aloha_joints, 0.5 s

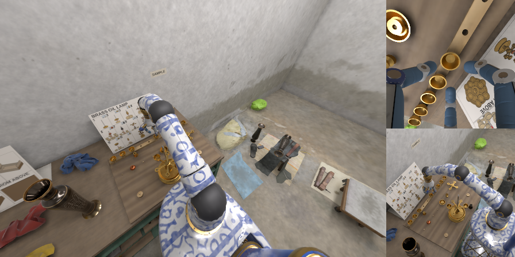R joints 5 61 2 61 -2 58 -1, 662 -41 104, -1 0 -100, 100 -3 -1, 47, tips 0 -32 146, 27 16 147, -27 16 146. Torso joints 584. Base. Camera 3 104 826, 53 -40 -75, -60 -80 0
[0.085, 1.062, 0.032, 1.068, -0.033, 1.018, -0.020, 0.33, 0.000, -0.032, 0.146, 0.027, 0.016, 0.147, -0.027, 0.016, 0.146, 0.584, 0.000, 0.000, 0.000]

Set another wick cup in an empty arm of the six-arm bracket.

[0.084, 1.121, 0.031, 1.066, -0.033, 0.956, -0.021, 0.33, 0.000, -0.032, 0.146, 0.027, 0.015, 0.147, -0.027, 0.016, 0.146, 0.584, 0.000, 0.000, 0.000]
